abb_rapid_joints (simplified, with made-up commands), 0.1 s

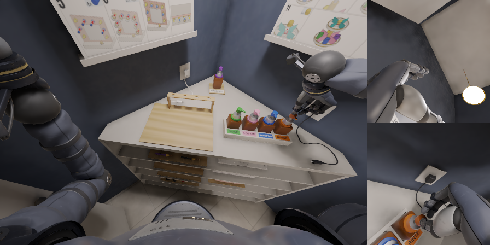R joints 131 74 -128 116 -113 104 -64, 445 -464 1038, 0 0 -100, 15 -99 0, 6, tips 15 35 125, 24 57 125, 6 55 125, -10 40 66, -22 39 59. L joints 30 12 8 141 -29 1 111, 344 219 1435, 32 -63 70, 20 -68 -71, 96, tips 15 12 123, 21 -106 124, 4 -106 125, -13 -107 122, -28 -104 102. Torso joints 689. Camera 126 -4 1394, 62 -3 -78, -4 -100 0
T_ROB_R: MoveAbsJ [130.7,74.1,-128.4,115.9,-112.9,104.2,-63.9], v10, fine, tool0;
T_ROB_R: g_MoveTo 5.9;
T_ROB_R: Set_thumb [15.4,35.0,124.5];
T_ROB_R: Set_index [23.8,56.7,125.5];
T_ROB_R: Set_middle [6.3,55.1,125.4];
T_ROB_R: Set_ring [-10.0,40.2,66.4];
T_ROB_R: Set_little [-21.5,38.8,59.1];
T_ROB_L: MoveAbsJ [30.3,12.4,7.6,140.7,-29.2,1.2,110.9], v10, fine, tool0;
T_ROB_L: g_MoveTo 96.0;
T_ROB_L: Set_thumb [15.1,12.0,123.1];
T_ROB_L: Set_index [21.1,-105.7,124.2];
T_ROB_L: Set_middle [4.0,-106.2,125.3];
T_ROB_L: Set_ring [-12.5,-106.9,121.5];
T_ROB_L: Set_little [-28.1,-104.4,102.2];
Set_torso [688.5];

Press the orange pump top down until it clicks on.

T_ROB_R: MoveAbsJ [130.8,74.1,-128.3,115.9,-112.9,104.3,-64.0], v10, fine, tool0;
T_ROB_R: g_MoveTo 0.0;
T_ROB_R: Set_thumb [15.4,39.9,124.5];
T_ROB_R: Set_index [23.8,51.1,125.6];
T_ROB_R: Set_middle [6.3,50.7,125.5];
T_ROB_R: Set_ring [-10.0,40.2,66.1];
T_ROB_R: Set_little [-21.5,38.8,60.1];
